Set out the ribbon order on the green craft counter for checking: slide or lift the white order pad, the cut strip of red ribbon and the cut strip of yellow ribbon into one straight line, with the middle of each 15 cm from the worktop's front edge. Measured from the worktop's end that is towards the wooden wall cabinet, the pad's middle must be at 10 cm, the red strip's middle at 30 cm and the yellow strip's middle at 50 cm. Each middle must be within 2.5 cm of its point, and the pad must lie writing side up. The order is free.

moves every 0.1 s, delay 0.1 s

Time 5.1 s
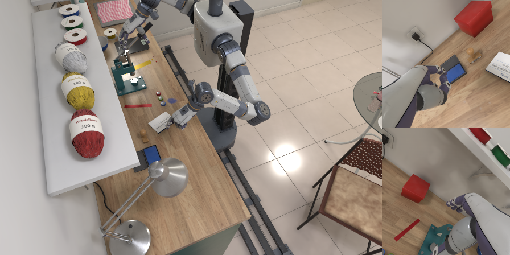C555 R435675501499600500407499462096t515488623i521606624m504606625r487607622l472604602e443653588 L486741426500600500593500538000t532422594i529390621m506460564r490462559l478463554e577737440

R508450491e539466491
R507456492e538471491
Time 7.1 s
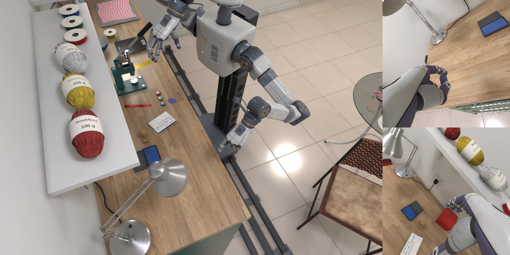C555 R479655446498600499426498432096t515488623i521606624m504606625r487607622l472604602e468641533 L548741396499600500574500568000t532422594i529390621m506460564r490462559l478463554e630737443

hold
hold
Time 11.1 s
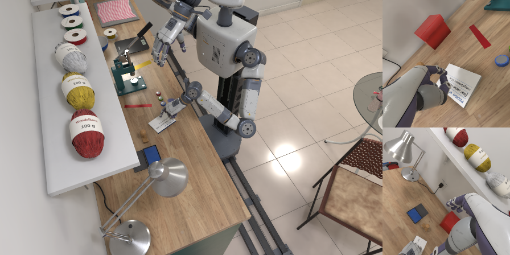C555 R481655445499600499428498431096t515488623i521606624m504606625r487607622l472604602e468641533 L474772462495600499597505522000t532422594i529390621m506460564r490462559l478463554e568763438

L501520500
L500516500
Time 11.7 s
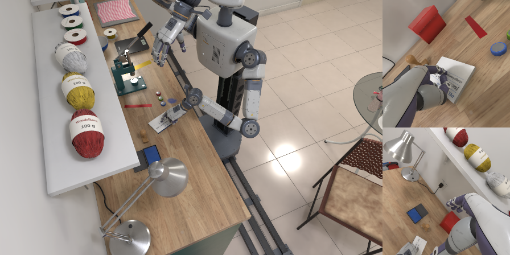C555 R481655445499600499428498431096t515488623i521606624m504606625r487607622l472604602e468641533 L474780462494600499597506522000t532422594i529389621m506460564r490462559l478463554e572766440

Li500501500
hold
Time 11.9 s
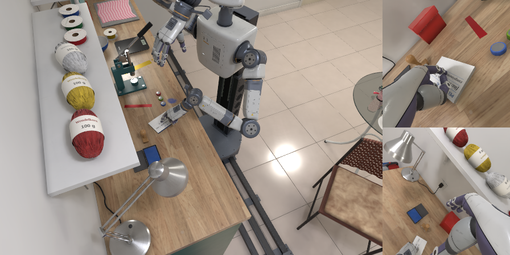C555 R481655445499600499428498431096t515488623i521606624m504606625r487607622l472604602e468641533 L474780462494600499597506522000t532422594i529389621m506460564r490462559l478463554e572766440

L502502495
L507502487i500502501
L514502475i499502501
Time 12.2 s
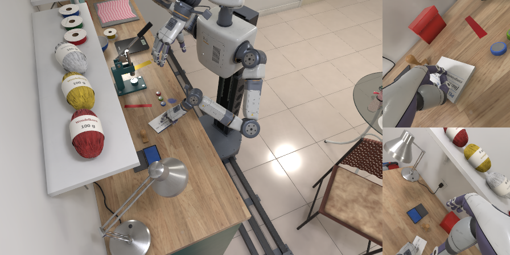C555 R481655445499600499428498431096t515488623i521606624m504606625r487607622l472604602e468641533 L475781460494600499597506521000t532422594i530388620m506460564r490462559l478463554e574765439

L520502464500499499500
L524502457500497499500i498504501
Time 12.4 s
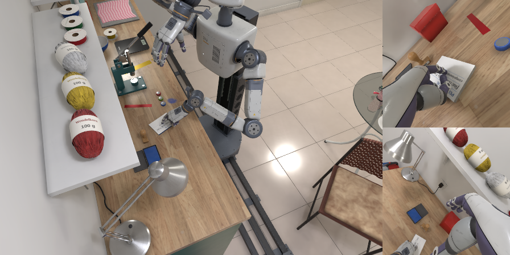C555 R481655445499600498428498431096t515488623i521606624m504606625r487607622l472604602e468641533 L477781456494600499597506521000t532422594i530388620m506460564r490462559l478463554e580763437

L526501454500494499500i498504502
L526502456500491499500
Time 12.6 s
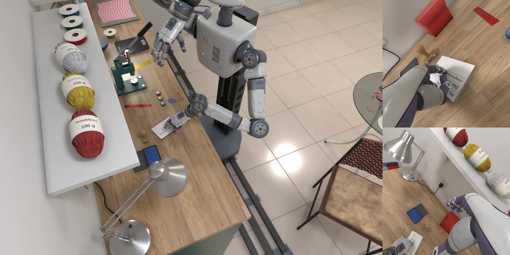C555 R481655445499600499428498431096t515488623i521606624m504606625r487607622l472604602e468641533 L483781445494600499597506525000t532422594i530389621m506460564r490462559l478463554e587760435

L526502457500489499500i498504502
L525502459500487499500
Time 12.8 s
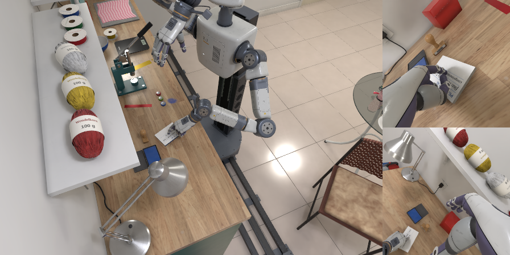C555 R481655445499600499428498431096t515488623i521606624m504606625r487607622l472604602e468641533 L487781438494600498595507530000t532422594i530389621m506460564r490462559l478463554e593757434

L524502459500485499500
L524502459500483499500i498504501
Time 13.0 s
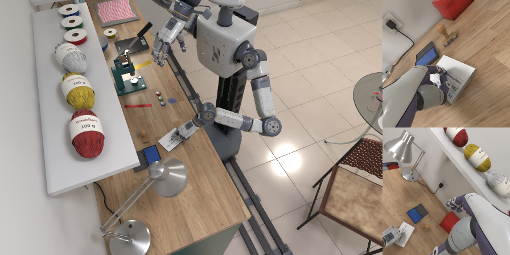C555 R481655445499600498428498431096t515488623i521606624m504606625r487607622l472604602e468641533 L491781431494600498592507538000t532422594i529390621m506460564r490462559l478463554e598754434

L523502460500482499500
L522502461500480498500
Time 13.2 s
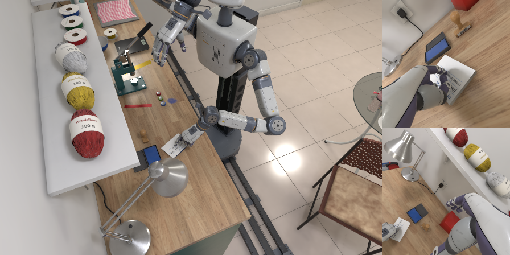C555 R481655445499600499428498431096t515488623i521606624m504606625r487607622l472604602e468641533 L496780423494600497587507548000t532422594i529391621m506460564r490462559l478463554e602753434

L521502462500480498500
L520502462501479499500i498502501
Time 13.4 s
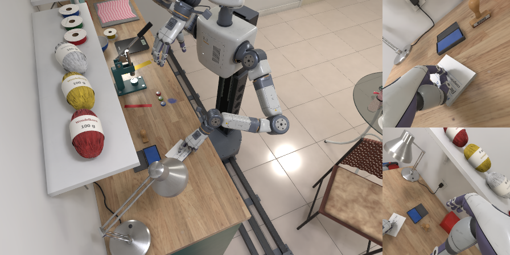C555 R481655445499600499428498431096t515488623i521606624m504606625r487607622l472604602e468641533 L501780414495600496578507562000t532422594i529391621m506460564r490462559l478463554e604752434

L520502460500479499500
L519502460500479499500
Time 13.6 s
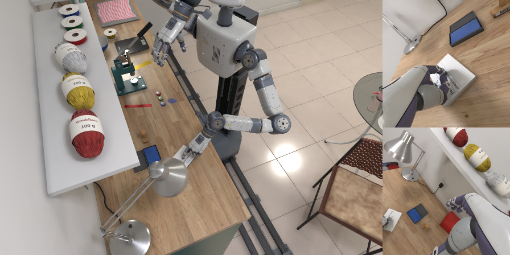C555 R481655445499600499428498431096t515488623i521606624m504606625r487607622l472604602e468641533 L504780408495600496571507570000t532422594i529391622m506460564r490462559l478463554e605751434

L519502460500479498500
L518502459501480499500
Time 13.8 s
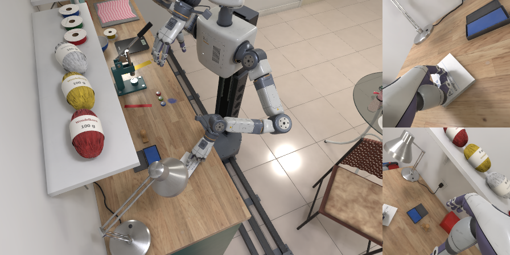C555 R481655445499600499428498431096t515488623i521606624m504606625r487607622l472604602e468641533 L507780400495600495561507579000t532422594i528391622m506460564r490462559l478463554e605751434

L517503459501481499500i499501501
L518503457501482499500e494496495
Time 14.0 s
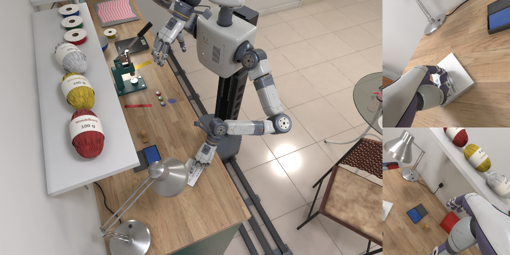C555 R481655445499600498428498431096t515488623i521606624m504606625r487607622l472604602e468641533 L511780392496600495550506586000t532422594i528391622m506460564r490462559l478463554e604751434

L519503456501483499500i499501500
L520503455500485499500i499501500
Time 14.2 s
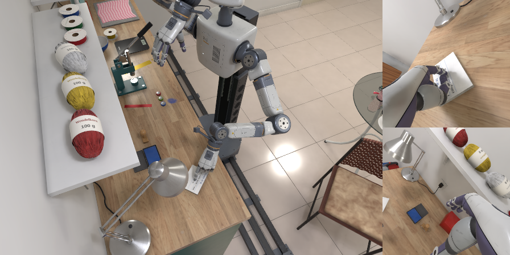C555 R481655445499600498428498431096t515488623i521606624m504606625r487607622l472604602e468641533 L515780381497600495537506593000t532422594i529391622m506460564r490462559l478463554e604750433

L520503455500487499500
L520502455501490499500
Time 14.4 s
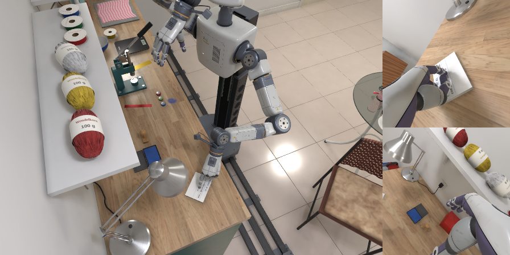C555 R481655445499600498428498431096t515488623i521606624m504606625r487607622l472604602e468641533 L519780373498600494529507596000t532422594i529390621m506460564r490462559l478463554e603749432

L521502455501492499500
L519502460501495499500
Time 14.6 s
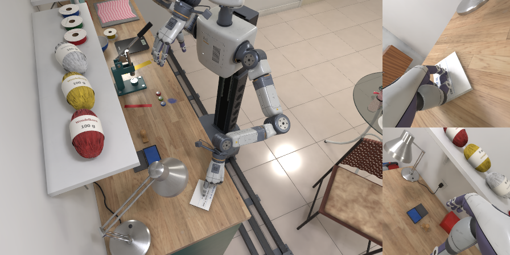C555 R481655445499600498428498431096t515488623i521606624m504606625r487607622l472604602e468641533 L521780366498600494525506597000t532422594i529390621m506460564r490462559l478463554e601748431

L515502470
L510503482
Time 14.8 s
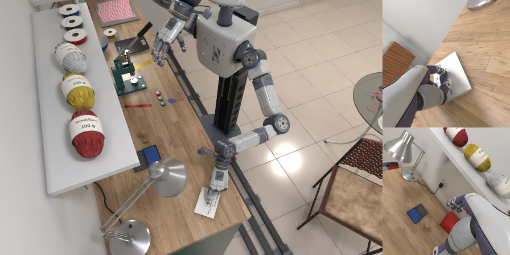C555 R481655445499600499428498431096t515488623i521606624m504606625r487607622l472604602e468641533 L525780358498600494522506597000t532422594i529390621m506460564r490462559l478463554e601747430

L505503491500499500500
hold
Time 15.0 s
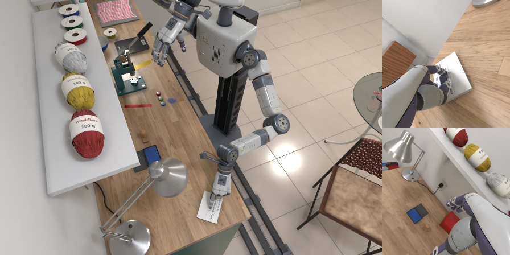C555 R481655445499600498428498431096t515488623i521606624m504606625r487607622l472604602e468641533 L526780356498600494522506597000t532422594i529390621m506460564r490462559l478463554e601747430

L501502499
hold
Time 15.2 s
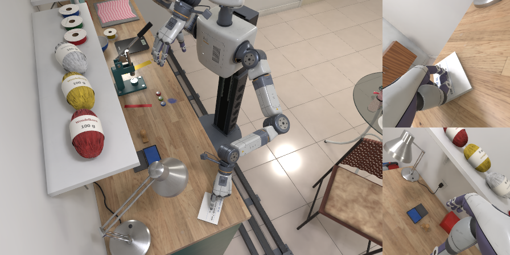C555 R481655445499600499428498431096t515488623i521606624m504606625r487607622l472604602e468641533 L527780356498600493522507597000t532422594i529390621m506460564r490462559l478463554e601747430

L500500500
L497490504
L493479510501500499500
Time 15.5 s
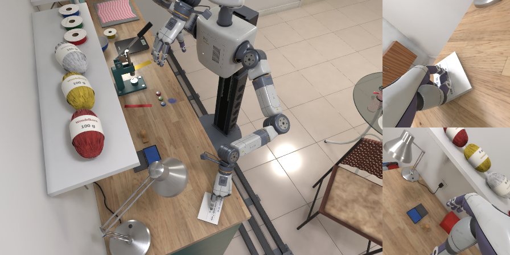C555 R481655445499600499428498431096t515488623i521606624m504606625r487607622l472604602e468641533 L527780356498600494522507597000t532422594i528390621m506460564r490462559l478463554e601747430

L486472522501503500500
L479475534501505500500i501499500
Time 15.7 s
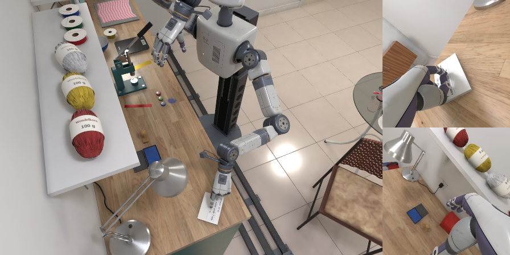C555 R481655444499600499428498431096t515488623i521606624m504606625r487607622l472604602e468641533 L525775358499600494522506597000t532422594i528391622m506460564r490462559l478463554e600746429

L474481543500507500500
L472488545500508500500e494502499
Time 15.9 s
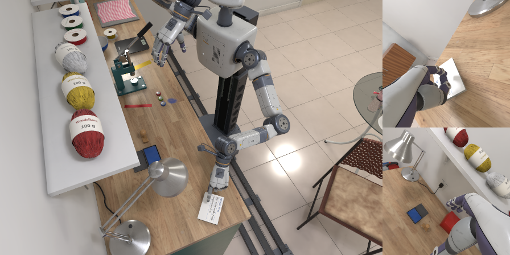C555 R481655445499600499428498431096t515488623i521606624m504606625r487607622l472604602e468641533 L519770368498600494527506596000t532422594i528390622m506460564r490462559l478463554e599746429

L472493545501508500500
L472495545501508500500
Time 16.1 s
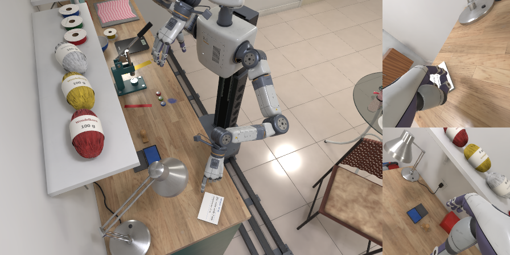C555 R481655445499600499428498431096t515488623i521606624m504606625r487607622l472604602e468641533 L515768375498600494531506595000t532422594i529390622m506460564r490462559l478463554e598747429

L471498546501509500500
L472499546500510500500
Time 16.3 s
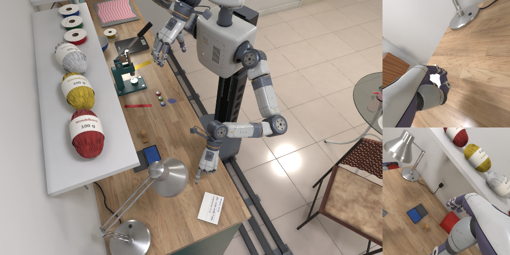C555 R481655445499600499428498431096t515488623i521606624m504606625r487607622l472604602e469641532 L509767384498600495537506593000t532422594i529390622m506460564r490462559l478463554e595749429

L472500545500510500500
L472500545500510500500
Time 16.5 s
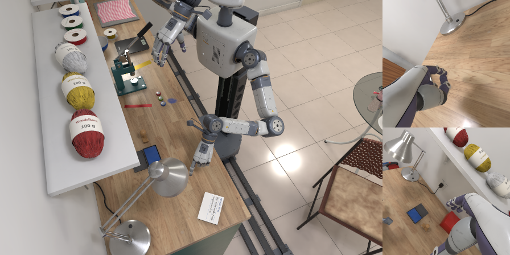C555 R481655445499600499428498431096t515488623i521606624m504606625r487607622l472604602e469641532 L504767394497600495543506590000t532422594i529390622m506460564r490462559l478463554e592751430

L472501544501510500500
L472502545501511500500
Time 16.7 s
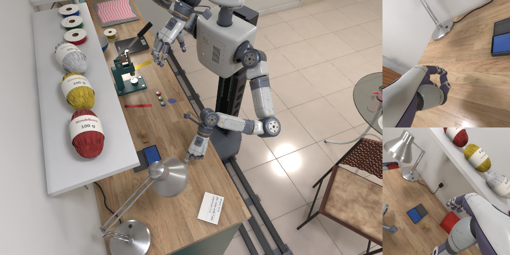C555 R481655445499600499428498431096t515488623i521606624m504606625r487607622l472604602e468641533 L497767405497600495551506586000t532422594i529390622m506460564r490462559l478463554e588753430

L472503544501511499500
L472502544500511500500e475507503
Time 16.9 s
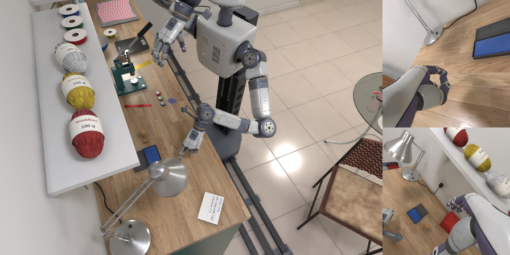C555 R481655445499600499428498431096t515488623i521606624m504606625r487607622l472604602e468641533 L493768412497600495556506583000t532422594i529390622m506460564r490462559l478463554e583756431

L472502543500511500500
L472502544500511500500
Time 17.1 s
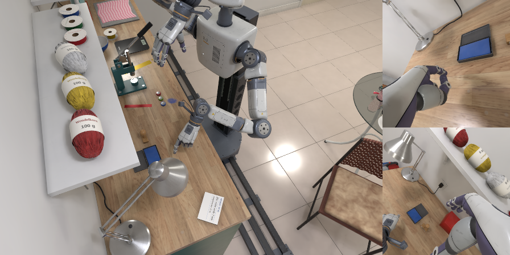C555 R481655445499600499428498431096t515488623i521606624m504606625r487607622l472604602e468641533 L487768421497600495562506579000t532422594i529390622m506460564r490462559l478463554e578757432

L472503543501510500500
L471503544501510500500
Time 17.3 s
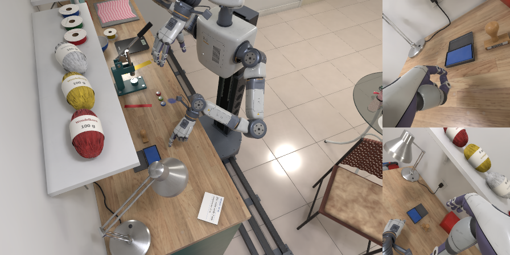C555 R481655445499600499428498431096t515488623i521606624m504606625r487607622l472604602e468641533 L480769432497600496569505573000t532422594i529390622m506460564r490462559l478463554e572759434

L471502543500511500500
L471501542500511500500
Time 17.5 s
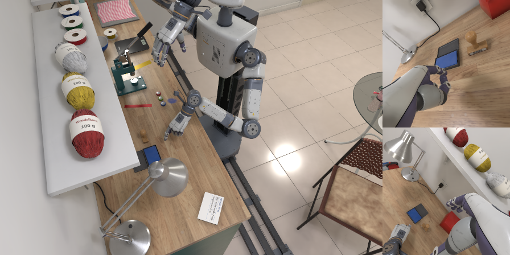C555 R481655445499600499428498431096t515488623i521606624m504606625r487607622l472604602e468641533 L474769441496600496574505567000t532422594i529390622m506460564r490462559l478463554e565760436

L471502542500510500500
L471502543500509500500e467502512
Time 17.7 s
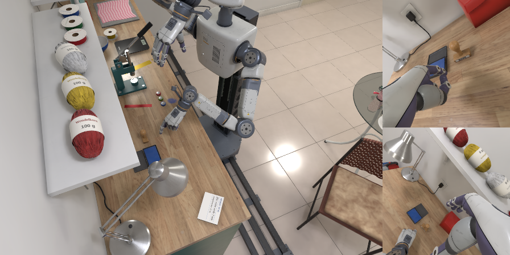C555 R481655445499600499428498431096t515488623i521606624m504606625r487607622l472604602e468641533 L470769447496600497578505563000t532422594i529390622m506460564r490462559l478463554e558762439

L470502544500509500500
L470501543501509500500
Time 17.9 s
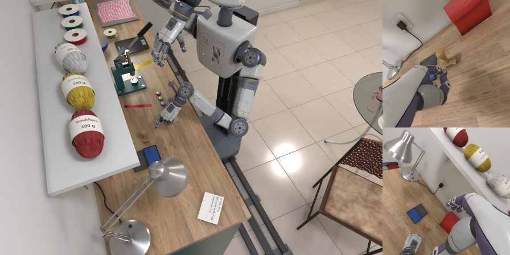C555 R481655445499600499428498431096t515488623i521606624m504606625r487607622l472604602e468641533 L464770456496600496581505558000t532422594i529390622m506460564r490462559l478463554e551762441

L469501544501509500500
L469500543500509501500e466493513
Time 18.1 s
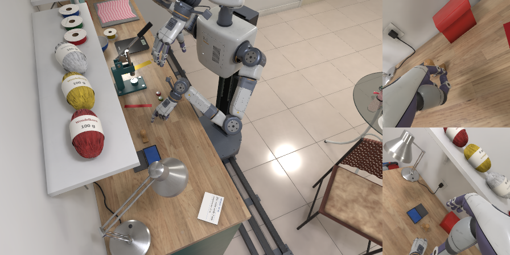C555 R481655445499600499428498431096t515488623i521606624m504606625r487607622l472604602e468641533 L456770467496600498586504551000t532422594i529390622m506460564r490462559l478463554e544762445

L469500544500508501500e465487509
L469499543500507500500e465487513
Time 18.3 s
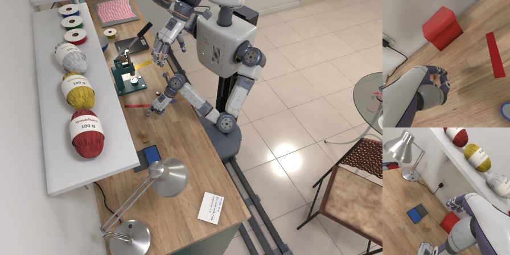C555 R481655445499600499428498431096t515488623i521606624m504606625r487607622l472604602e468641533 L452770474496600497588505547000t532422594i529390622m506460564r490462559l478463554e537759447

L469499543501507500500e465492521
L470499542500507500500e468494525
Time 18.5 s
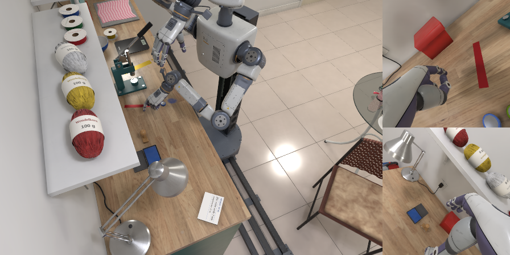C555 R481655445499600499428498431096t515488623i521606624m504606625r487607622l472604602e468641533 L444770485496600498591505542000t532422594i529390622m506460564r490462559l478463554e530757451

L476499534500505500500e475494520
L482499526500503501500e481491512
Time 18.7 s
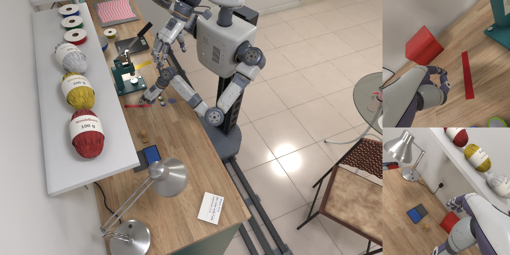C555 R481655445499600499428498431096t515488623i521606624m504606625r487607622l472604602e468641533 L440770491496600498592504539000t532422594i529390622m506460564r490462559l478463554e524756456

L490499514e489493504
hold
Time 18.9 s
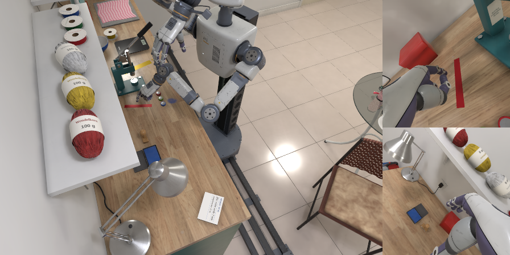C555 R481655445499600499428498431096t515488623i521606624m504606625r487607622l472604602e468641533 L436770495496600498593505537000t532422594i529390622m506460564r490462559l478463554e521754457

hold
hold
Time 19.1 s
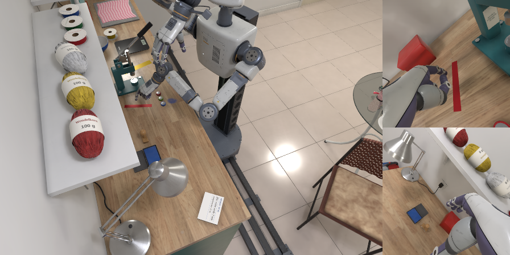C555 R481655445499600499428498431096t515488623i521606624m504606625r487607622l472604602e468641533 L436770496495600498593505537000t532422594i529390622m506460564r490462559l478463554e521754457

hold
L501512499501501499500
